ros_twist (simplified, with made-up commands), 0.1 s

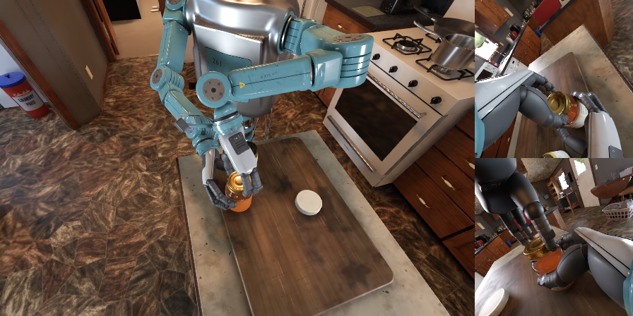R 562 280 74, 0 94 -34, 100 0 0, 63, tips 15 8 125, 20 86 125, 4 86 125. L 564 279 127, 0 0 -100, -39 -92 0, 53, tips 15 -14 124, 21 -81 126, 4 -82 125. Camera 818 404 576, -55 -28 -79, -48 88 2

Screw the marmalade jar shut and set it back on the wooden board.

right_twist: {linear: {x: 0.000, y: 0.000, z: 0.000}, angular: {x: 0.00, y: 0.00, z: 0.00}}
right_gripper: {position: 0.048}
right_thumb: {thumb_x: 0.000, thumb_y: 0.000, thumb_z: 0.000}
right_index: {index_x: 0.000, index_y: 0.000, index_z: 0.000}
right_middle: {middle_x: 0.000, middle_y: 0.000, middle_z: 0.000}
left_twist: {linear: {x: 0.000, y: 0.000, z: 0.000}, angular: {x: 0.00, y: 0.00, z: -1.61}}
left_gripper: {position: 0.038}
left_thumb: {thumb_x: 0.001, thumb_y: -0.010, thumb_z: -0.005}
left_index: {index_x: 0.000, index_y: 0.011, index_z: -0.005}
left_middle: {middle_x: -0.001, middle_y: 0.010, middle_z: -0.001}
